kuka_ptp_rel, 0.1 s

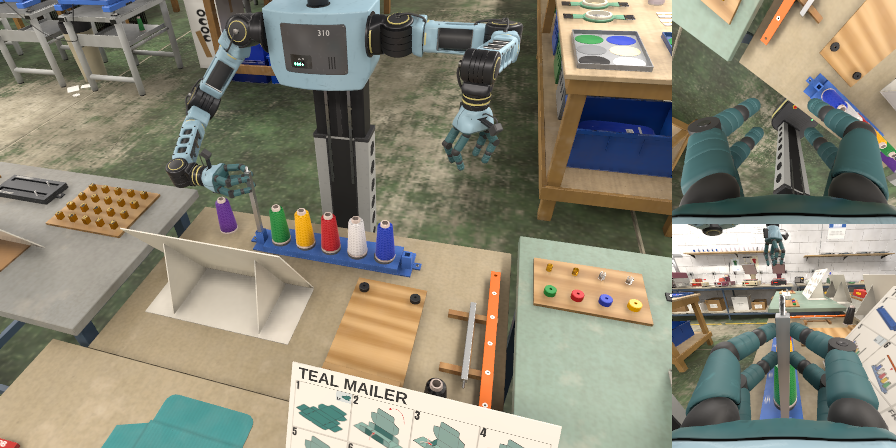R joints 15 38 -29 80 134 -74 -11, 441 -109 229, 0 100 0, 100 0 -1, 7, tips 18 -13 130, 19 11 130, -19 11 130, -19 -12 130. L joints 79 90 -70 102 -88 99 -39, 399 474 353, 0 0 -100, 62 -78 0, 48, tips 19 32 131, 19 -32 131, -19 -32 131, -19 32 131. Torso joints 832. Base. Camera 1394 501 968, -72 -27 -64, -30 95 -7

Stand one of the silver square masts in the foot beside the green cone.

R: PTP_REL {A1 0.14, A2 -0.68, A3 -0.20, A4 -1.46, A5 -0.26, A6 -0.55, A7 -0.92}
R: GRIP(0.0)
L: GRIP(48.0)
